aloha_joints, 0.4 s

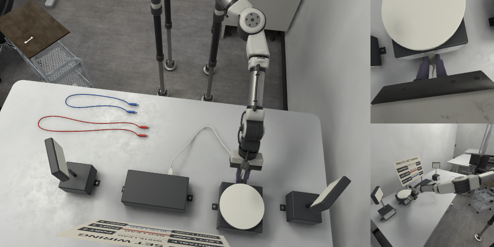R joints -53 80 112 51 -98 -34 2, 932 307 51, 55 1 -84, 1 -100 0, 16. Torso joints 688. Base. Camera 1246 121 1089, -45 -5 -89, -13 99 1
[-0.923, 1.404, 1.956, 0.886, -1.704, -0.590, 0.028, 0.15, 0.688, 0.000, 0.000, 0.000]

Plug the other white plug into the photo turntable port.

[-0.917, 1.397, 1.952, 0.877, -1.698, -0.575, 0.029, 0.07, 0.688, 0.000, 0.000, 0.000]
